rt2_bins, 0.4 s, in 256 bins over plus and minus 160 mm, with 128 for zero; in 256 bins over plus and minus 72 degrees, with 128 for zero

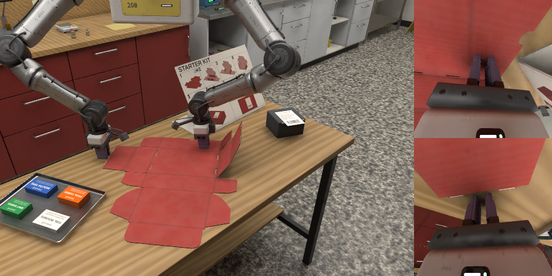R 316 -170 12, 0 0 -100, 100 -1 0, 13. L 220 198 16, 0 8 -100, -100 3 0, 13. Base. Camera 1319 316 740, -84 -8 -53, -10 100 0

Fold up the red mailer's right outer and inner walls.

0 128 138 130 128 119 129 219 128 128 128 128 128 128 219 128 128 128
